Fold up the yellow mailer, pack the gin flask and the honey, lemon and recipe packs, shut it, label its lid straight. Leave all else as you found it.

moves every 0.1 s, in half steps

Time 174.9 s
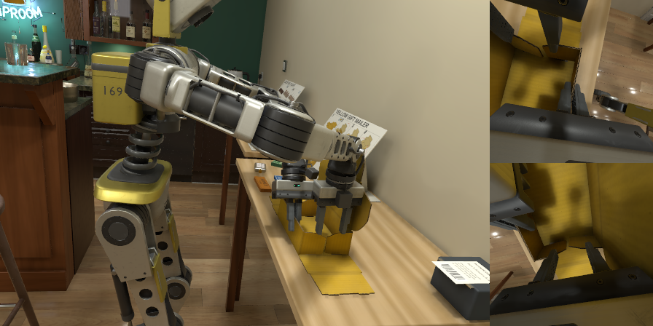C518 R564603440503600500598497518053e518531386 L543611451507588453401499484005e522542544

hold
R486530495
L502496501
L500472515
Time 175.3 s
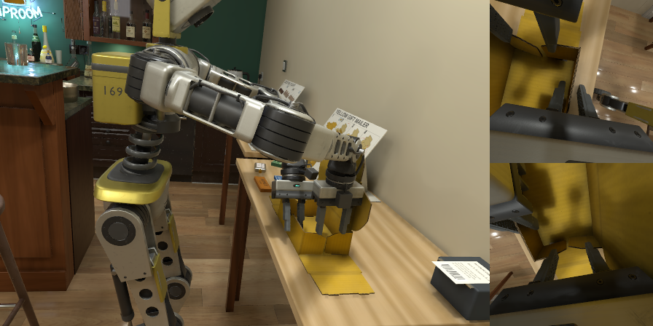C518 R564603440503600500598497518052e518531386 L543610451507588454401500485024e522542544

L498444532500498500500
L495422559501492502500
L492418581504480507476e493440583
L492444595507462513500
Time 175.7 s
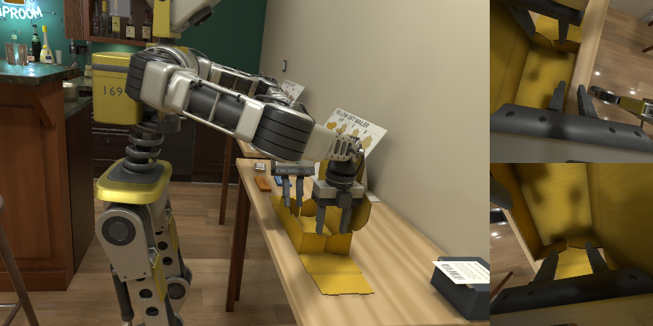C518 R564603440503600500598497518052e518531386 L542595463509589455403499477024e522532557

L494476601513446517500
L496496600514436521500
L495504597514432521500
L493508593516430521500
